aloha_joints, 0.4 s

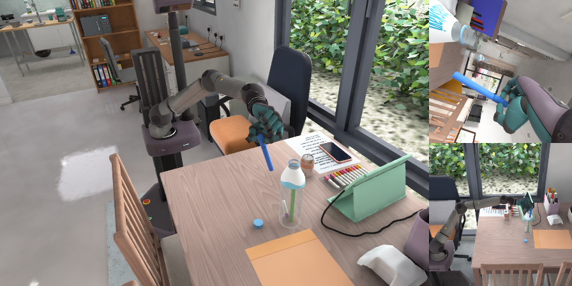R joints -52 57 -72 50 -4 23 -14, 804 178 362, 62 -75 -24, 79 58 22, 3, tips 18 34 106, 19 58 108, 7 45 62, -10 43 56, -22 42 51. Torso joints 482. Camera 1396 -120 780, -82 24 -53, 33 94 -8
[-0.908, 0.992, -1.257, 0.866, -0.078, 0.400, -0.245, 0.03, 0.018, 0.034, 0.106, 0.019, 0.058, 0.108, 0.007, 0.045, 0.062, -0.010, 0.043, 0.056, -0.022, 0.042, 0.051, 0.482]

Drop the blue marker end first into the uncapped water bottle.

[-0.892, 0.929, -1.134, 0.777, -0.187, 0.352, -0.553, 0.00, 0.019, 0.039, 0.105, 0.020, 0.053, 0.105, 0.007, 0.045, 0.062, -0.010, 0.043, 0.056, -0.021, 0.041, 0.052, 0.482]
